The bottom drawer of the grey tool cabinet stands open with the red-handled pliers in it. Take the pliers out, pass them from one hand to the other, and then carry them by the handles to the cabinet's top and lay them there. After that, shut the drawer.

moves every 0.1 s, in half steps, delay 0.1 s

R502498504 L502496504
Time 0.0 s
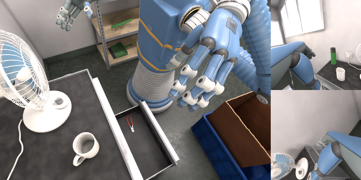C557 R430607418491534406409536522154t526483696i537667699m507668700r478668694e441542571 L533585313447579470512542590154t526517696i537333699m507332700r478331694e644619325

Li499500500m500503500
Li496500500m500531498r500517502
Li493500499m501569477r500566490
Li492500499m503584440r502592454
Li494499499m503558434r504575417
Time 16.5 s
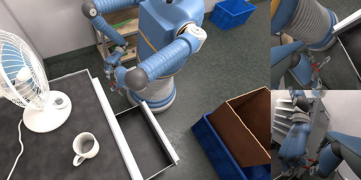C557 R461762447493583445439453436046t527525698i527625700m511570619r481564606e432635490 L468779428445583491440454435022t529458676i531394678m511428602r481431590e508630346

R502502500502498500500
hold
hold
hold
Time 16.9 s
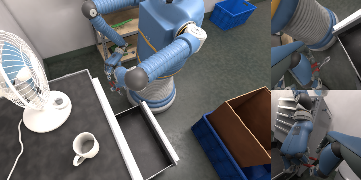C557 R461762447494584446440453435046t527525698i527625700m511570619r481564606e432635490 L468779428445583491440454435022t529458676i531394678m511428602r481431590e508630347

hold
hold
R502496502 L504496504
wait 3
R498504500504494502500
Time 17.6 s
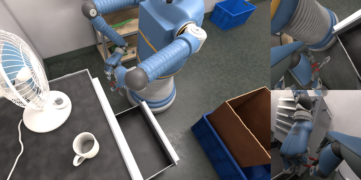C557 R461762447494584446440454435046t527525698i527625700m511570619r481564606e432634490 L468779428445583491440454435022t529458676i531394678m511428602r481431590e508630347

R498510496508490503500
R499522486504496506500
R504530478496506506500
R506534471492510505500
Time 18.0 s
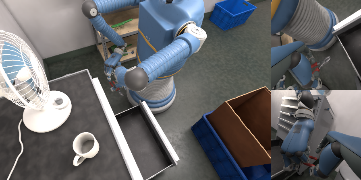C557 R460764447494585448443455432046t527525698i527625700m511570619r481564606e433633488 L468779428445583491440454435022t529458676i531394678m511428602r481431590e508630347

R504532470494506504500
R500528472
R498524480
R499514490
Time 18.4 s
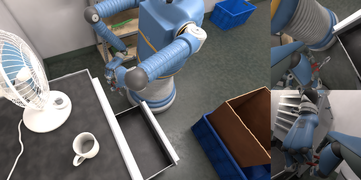C557 R461771441490583445441451436046t527525698i527625700m511570619r481564606e435643487 L468779428445583491440454435022t529458676i531394678m511428602r481431590e508630347

hold
hold
Rt500509500i500496500
Rt500510500i500495500 Lt503478493i504523490
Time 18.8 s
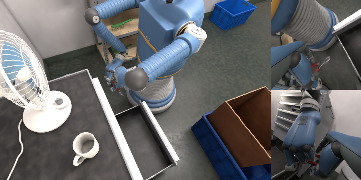C557 R460773439490583446441451435044t527527698i527624700m511570619r481564606e435644487 L468779428445583491440454435022t529458676i531394678m511428602r481431590e508630347

Ri500495500
Rt500505500i500495500
Rt500504500i500495500
Rt500505500i500495500
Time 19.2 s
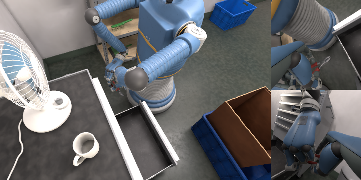C557 R460773439490583446441451435032t527536698i527618700m511570619r481564606e435644486 L468779428445583491440454435022t530458676i531394678m511428602r481431590e508630346

Rt499500500i500495500
Rt500499500i500495500 L502498502
Rt500507499i500494499
Rt502522495i502482496m500500496r500501496
Rt503534491i504471492m500499495r500500495
